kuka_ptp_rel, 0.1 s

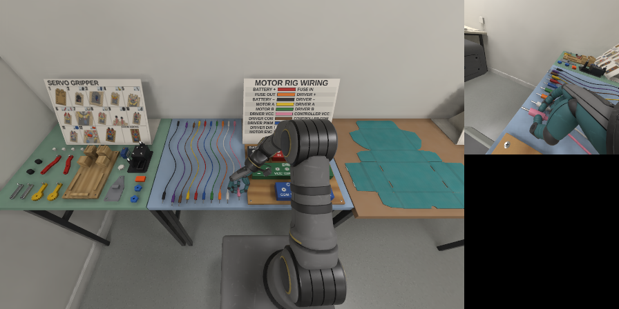R joints -3 42 1 105 42 67 -104, 348 135 30, -52 0 -86, 1 100 0, 3, tips 15 27 91, 16 47 92, 6 38 53. Torso joints 558. Base. Head 0 52. Camera 15 159 703, 62 0 -79, 0 -100 0

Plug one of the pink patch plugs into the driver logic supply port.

PTP_REL {A1 -0.14, A2 -2.34, A3 0.01, A4 0.58, A5 -0.32, A6 1.25, A7 1.32}
GRIP(0.5)
SET_thumb({thumb_x 0.0, thumb_y 1.5, thumb_z -1.5})
SET_index({index_x 0.0, index_y -1.5, index_z -1.0})
